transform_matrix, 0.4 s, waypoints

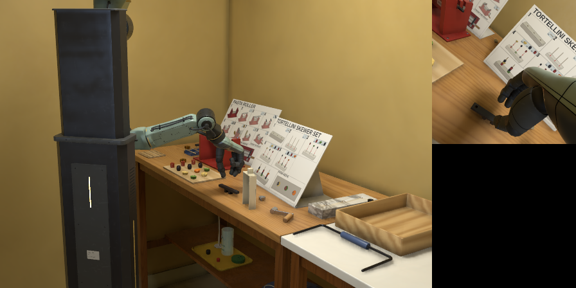R 245 -391 926, 0 1 -100, 74 -67 0, 28, tips 20 32 149, 31 80 150, 8 80 150, -13 48 80. Base. Camera -1750 -801 1523, 95 22 -23, 23 -97 1
matrix: 0.671 0.742 0.000 0.245 0.742 -0.671 0.006 -0.391 0.005 -0.004 -1.000 0.926; gripper: 0.028; thumb: 0.020 0.032 0.149; index: 0.031 0.080 0.150; middle: 0.008 0.080 0.150; ring: -0.013 0.048 0.080
base: 0.000 0.000 0.000

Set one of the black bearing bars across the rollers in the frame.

matrix: 0.671 0.742 0.001 0.245 0.742 -0.671 -0.002 -0.393 -0.001 0.002 -1.000 0.866; middle: 0.008 0.079 0.150
